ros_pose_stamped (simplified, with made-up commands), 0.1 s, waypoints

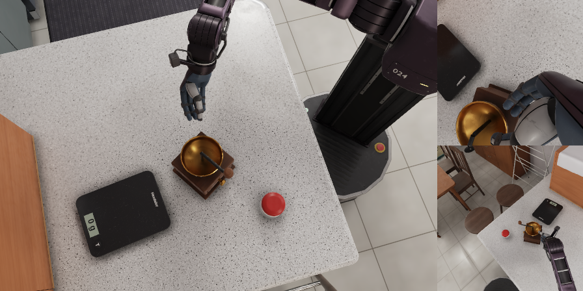R 469 -408 202, 68 57 -47, -7 -58 -81, 31, tips 13 17 104, 18 61 105, 3 61 105, -10 61 102, -23 63 92. Camera 731 -190 1054, -25 -15 -96, -50 87 0
pose: {position: {x: 0.4687, y: -0.4080, z: 0.2020}, orientation: {x: -0.835, y: 0.193, z: -0.309, w: 0.413}}
gripper: {position: 0.0311}
thumb: {thumb_x: 0.0127, thumb_y: 0.0173, thumb_z: 0.1044}
index: {index_x: 0.0179, index_y: 0.0614, index_z: 0.1054}
middle: {middle_x: 0.0030, middle_y: 0.0607, middle_z: 0.1052}
ring: {ring_x: -0.0101, ring_y: 0.0612, ring_z: 0.1023}
little: {little_x: -0.0226, little_y: 0.0632, little_z: 0.0921}

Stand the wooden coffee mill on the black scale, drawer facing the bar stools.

pose: {position: {x: 0.4681, y: -0.3915, z: 0.2055}, orientation: {x: -0.754, y: 0.266, z: -0.302, w: 0.519}}
gripper: {position: 0.0307}
thumb: {thumb_x: 0.0125, thumb_y: 0.0172, thumb_z: 0.1044}
index: {index_x: 0.0179, index_y: 0.0616, index_z: 0.1046}
middle: {middle_x: 0.0022, middle_y: 0.0606, middle_z: 0.1051}
ring: {ring_x: -0.0100, ring_y: 0.0604, ring_z: 0.1022}
little: {little_x: -0.0227, little_y: 0.0627, little_z: 0.0920}
